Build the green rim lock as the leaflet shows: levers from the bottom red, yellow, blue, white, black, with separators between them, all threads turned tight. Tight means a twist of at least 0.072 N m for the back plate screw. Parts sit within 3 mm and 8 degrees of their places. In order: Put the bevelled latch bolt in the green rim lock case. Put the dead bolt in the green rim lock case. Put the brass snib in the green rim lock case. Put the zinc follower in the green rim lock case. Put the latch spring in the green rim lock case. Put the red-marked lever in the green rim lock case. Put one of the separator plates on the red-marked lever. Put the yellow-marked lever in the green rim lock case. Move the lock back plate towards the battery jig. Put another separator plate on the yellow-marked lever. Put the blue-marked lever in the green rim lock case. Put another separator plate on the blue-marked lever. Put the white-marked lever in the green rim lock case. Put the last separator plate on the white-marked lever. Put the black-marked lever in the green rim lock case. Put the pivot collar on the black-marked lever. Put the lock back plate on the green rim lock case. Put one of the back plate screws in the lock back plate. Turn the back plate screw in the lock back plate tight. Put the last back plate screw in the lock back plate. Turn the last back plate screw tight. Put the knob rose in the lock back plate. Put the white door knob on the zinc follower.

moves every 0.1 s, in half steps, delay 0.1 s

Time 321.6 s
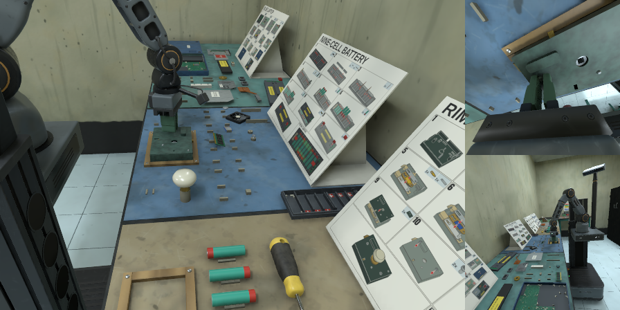C531 R463600449501600499480499402008e422480422

R507498510502608499500
R508498509502610499500
R509498506502602499500
R505498504500562500500
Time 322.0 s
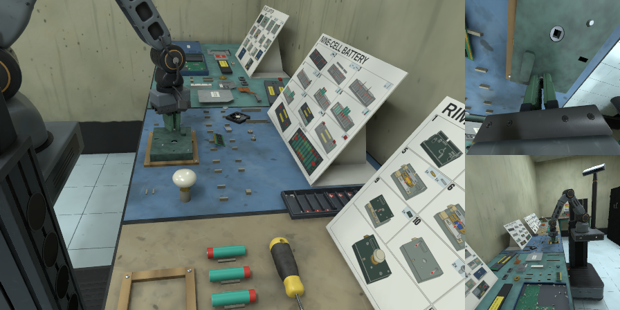C531 R464600450500600499414499448008e423481423

hold
hold
hold
R500498500500500500510
R500498500500500500504
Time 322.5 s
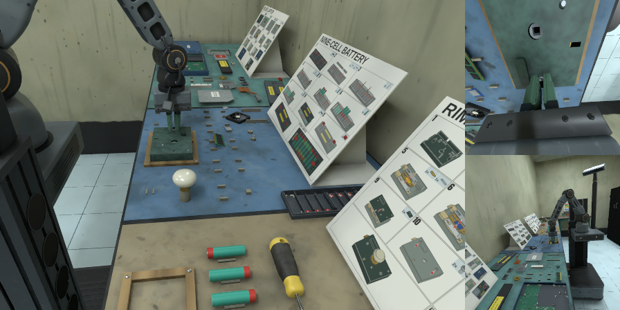C531 R465600451500600499404499474008e424481424

hold
hold
R498500501502474499500
R491502497500430500500
